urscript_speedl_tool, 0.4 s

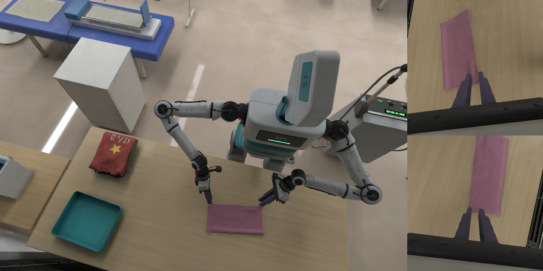R 63 1259 261, 22 84 -49, -7 -49 -87, 18. L 341 1260 249, -49 82 -28, 7 36 93, 18. Base. Camera 2100, 2 89 46, 100 -2 0

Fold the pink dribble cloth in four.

speedl(in_tool([0.011, 0.014, -0.037, 0.10, 0.03, 0.03]), a=5) # right
rq_move(213) # right
speedl(in_tool([0.013, -0.008, -0.038, -0.10, 0.00, -0.06]), a=5) # left
rq_move(218) # left
set_base([0.000, 0.000, 0.000])
